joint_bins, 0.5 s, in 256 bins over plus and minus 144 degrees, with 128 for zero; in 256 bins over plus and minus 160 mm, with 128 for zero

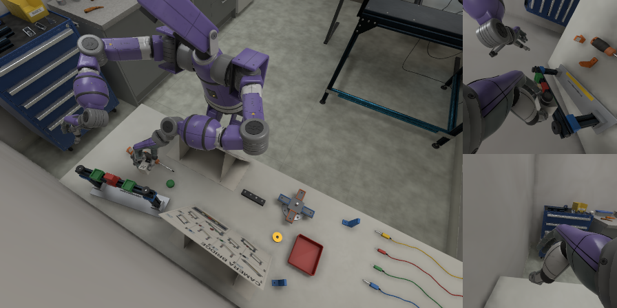R joints 130 45 -122 96 -127 101 -20, 576 -381 253, 45 -29 -84, -22 -95 21, 54, tips 15 12 124, 24 81 125, 6 81 125, -10 40 66. L joints 120 37 -100 118 48 -48 9, 532 -2 266, 63 13 -76, -21 98 -1, 24, tips 15 -28 124, 24 -67 125, 6 -67 125, -10 -43 56. Torso joints 461. Base. Camera 733 502 1063, -45 -26 -85, -50 87 1

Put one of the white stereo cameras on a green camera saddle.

128 128 128 128 128 128 128 144 128 128 128 128 128 128 128 128 128 128 128 128 128 128 128 128 128 128 128 24 128 128 128 128 128 128 128 128 128 128 128 128 128 134 97 128
